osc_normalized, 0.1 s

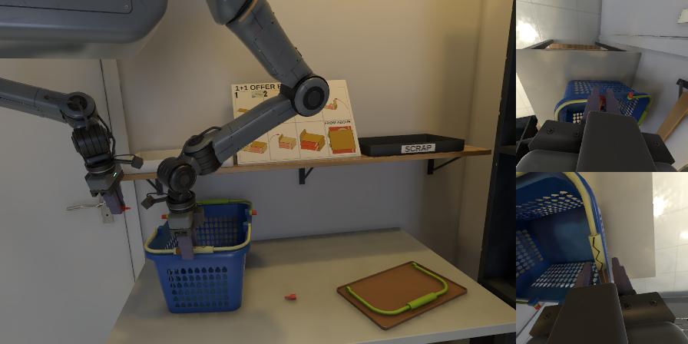R 183 -200 1015, 19 -9 -98, -88 42 -21, 36. L 352 -45 1105, 31 -15 -94, 85 -40 34, 13. Base. Camera -545 -73 1372, 89 -40 -23, -42 -91 -5

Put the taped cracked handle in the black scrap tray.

[0.000, 0.000, 0.000, 0.000, 0.000, 0.000, 0.99, 0.000, 0.000, 0.000, 0.000, 0.000, 0.000, 0.99, 0.000, 0.000, 0.000]
